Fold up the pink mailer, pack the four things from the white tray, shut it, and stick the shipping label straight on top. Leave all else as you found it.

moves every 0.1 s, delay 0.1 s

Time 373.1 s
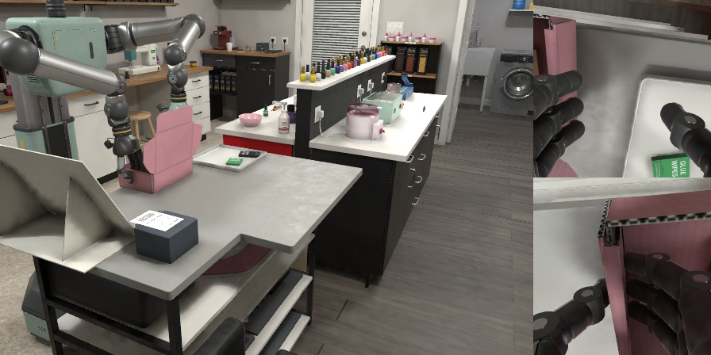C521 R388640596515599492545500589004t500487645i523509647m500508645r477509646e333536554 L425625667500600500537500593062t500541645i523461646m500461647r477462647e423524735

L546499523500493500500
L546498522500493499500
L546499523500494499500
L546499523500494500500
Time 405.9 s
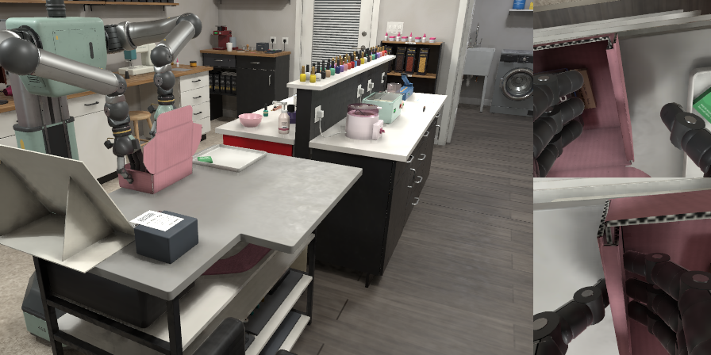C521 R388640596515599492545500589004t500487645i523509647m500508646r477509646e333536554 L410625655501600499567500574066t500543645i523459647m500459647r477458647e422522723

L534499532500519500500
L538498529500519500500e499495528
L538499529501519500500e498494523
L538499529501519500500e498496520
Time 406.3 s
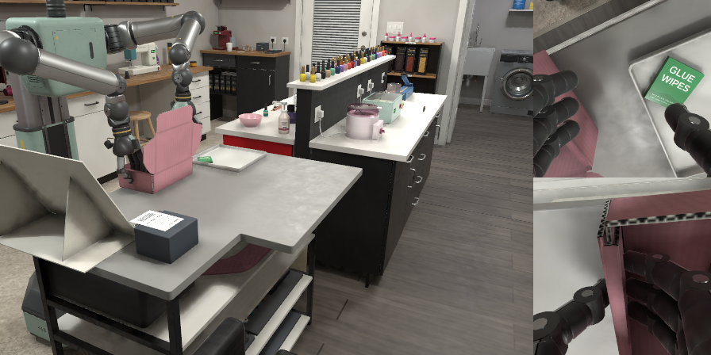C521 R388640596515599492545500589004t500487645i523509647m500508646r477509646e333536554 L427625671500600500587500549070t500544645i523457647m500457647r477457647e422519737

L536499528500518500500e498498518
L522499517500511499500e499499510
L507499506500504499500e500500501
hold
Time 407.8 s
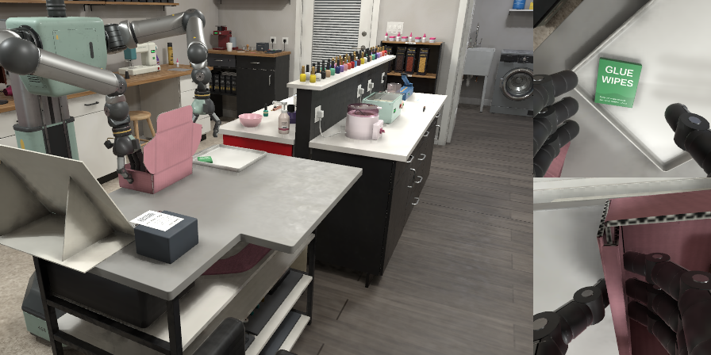C521 R388640596515599492545500589004t500487645i523509647m500509646r477509646e334536554 L437625678500600499594500533070t500544645i523457647m500457647r477457647e421519744

L501512495485503495500
L502513495483504495500
L502513494482504495500
L502514494482503494500
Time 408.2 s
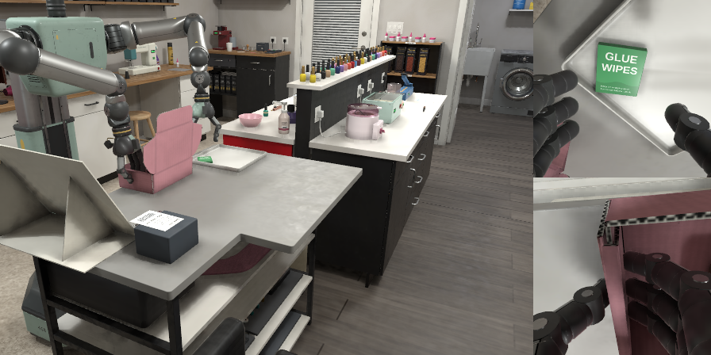C521 R388640597515599492545500589004t500487645i523509647m500508646r477509646e333536554 L438631674507596474596501528070t500544645i523457647m500457647r477457647e419527758

L501514494483503494500
L501514494483504495500
L501514495487503496500
L500515498
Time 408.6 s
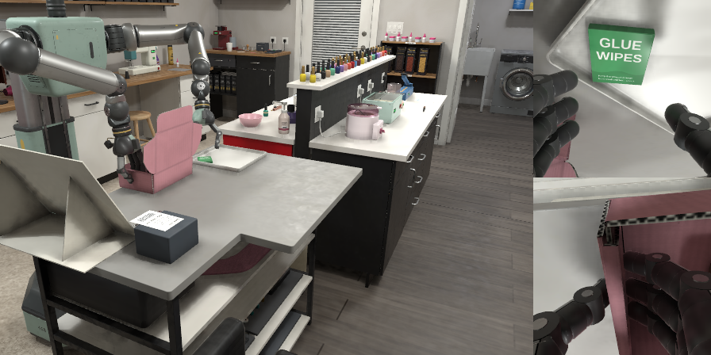C521 R388640597515599492545500589004t500487645i523509647m500508646r477509646e333536554 L439637672511588454597500524070t500544645i523457647m500457647r477457647e415535769

L499516499498500499500
L499516499
L502512501
L507504503e500508499
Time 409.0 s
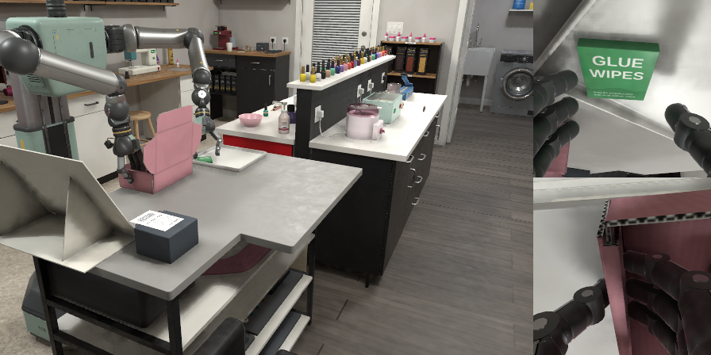C521 R388640597515599492545500589004t500487645i523509647m500509646r477509646e334536554 L440644671512587452597500523070t500544645i523457647m500457647r477457647e416539768

L511500503
L512500504
L509500502503500501500
L504501501509500502500
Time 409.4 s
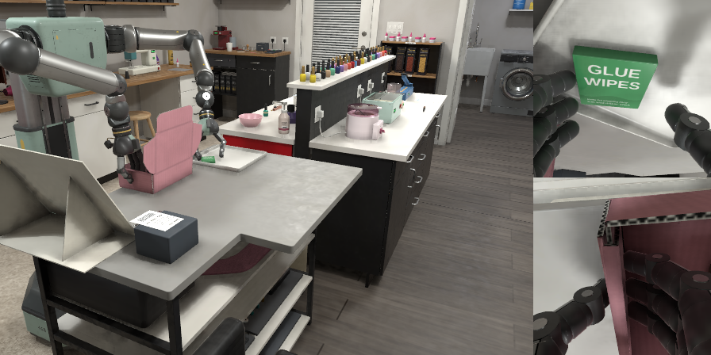C521 R388640597515599492545500589004t500487645i523509647m500508646r477509646e334536554 L445644673511587453597500523070t500544645i523456647m500457647r477457647e416540767

L499501500514500503500i500502500
L496501500517500504500
L496501500518500504500i500502500
L497501500518500503500
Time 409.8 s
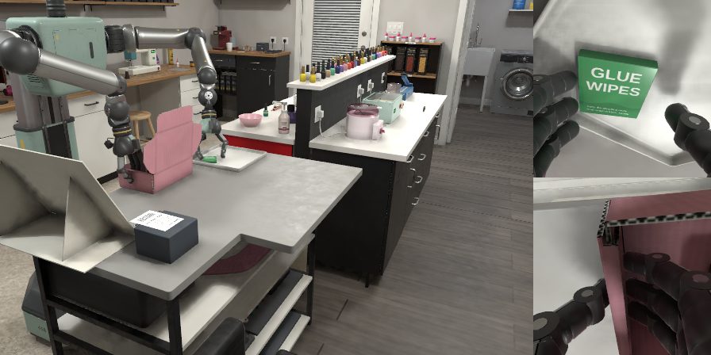C521 R388640597515599492545500589004t500487645i523509647m500509646r477509646e334536554 L444645673506595471597501523070t500544645i523457647m500457647r477457647e421536753

L498502501518500504500i500500501
L498503501518500504500i500499500
L498502500514500503500
L498500500507500501500
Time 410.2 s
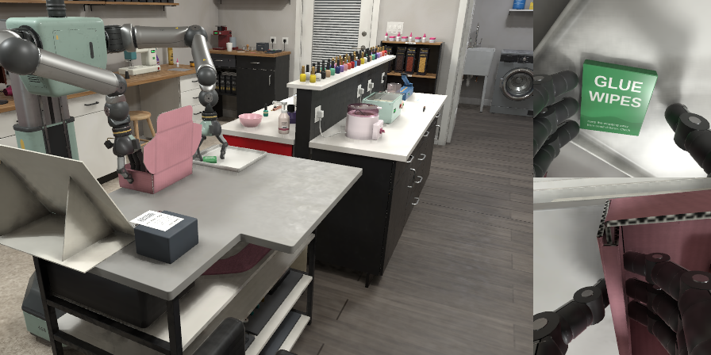C521 R388640596515599492545500589004t500487645i523509647m500509646r477509646e334536554 L444647674500600498597500523070t500544645i523457647m500457647r477457647e424534735

hold
hold
hold
L498500499500502501500
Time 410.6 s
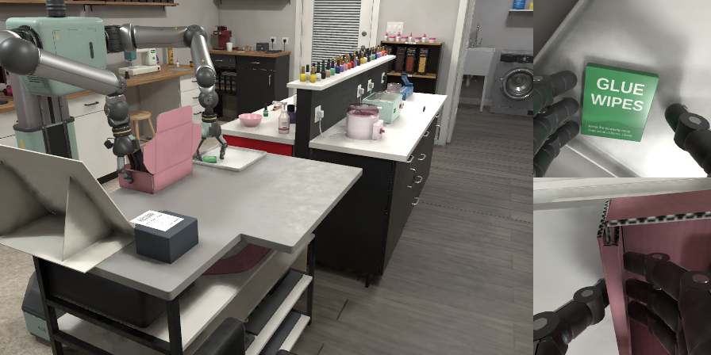C521 R388640597515599492545500589004t500487645i523509647m500508646r477509646e333536554 L443647674500600500597500523070t500544645i523457647m500457647r477457647e424534734

L497501498500505502500
L497502498500506502500
L497501499500505501500
L497501500499503501500
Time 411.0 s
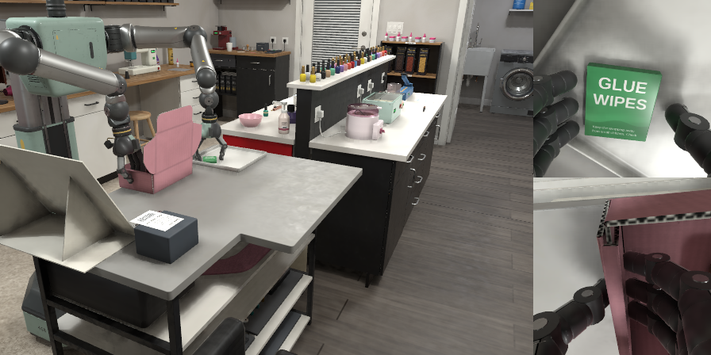C521 R388640596515599492545500589004t500487645i523509647m500509646r477509646e333536554 L443647673498600500599502517070t500545645i523457647m500457647r477457647e424534733

L498501500
hold
hold
Lt500496500i500503500m500504500r500504500
Lt500495500i500505500m500505500r500505500
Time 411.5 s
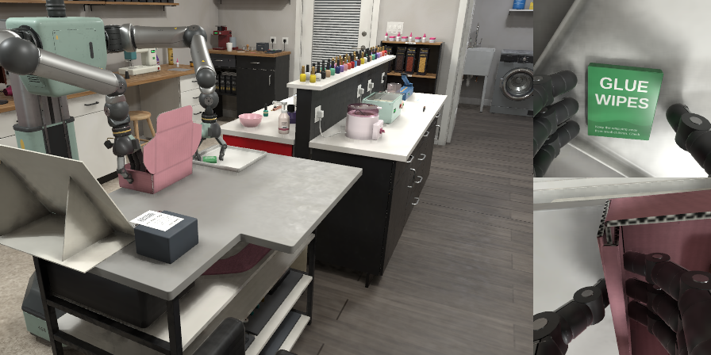C521 R388640597515599492545500589004t500487645i523509647m500509646r477509646e334536554 L443647673498600499599502515070t500545645i523457647m500457647r477457647e424534733

Lm500505500r500505500
Lt500495500i500505500m500505500r500505500
Lt500495500i500505500m500505500r500505500
Lt500495500i500505500m500505500r500505500
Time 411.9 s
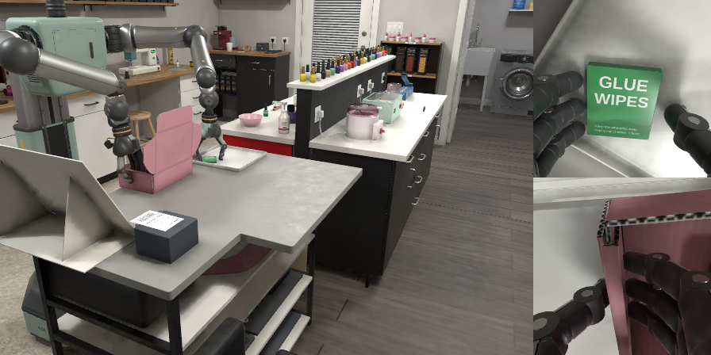C521 R388640596515599492545500589004t500487645i523509647m500509646r477509646e333536554 L443647673498600499599502515062t500543645i523463647m500463647r477463647e424534733

Lt500495500i500505500m500505500r500505500
L498503501t500495500i500505500m500505500r500505500
L498506501t500495500i500505500m500505500r500505500
L498509501t500495500i500505500m500505500r500505500
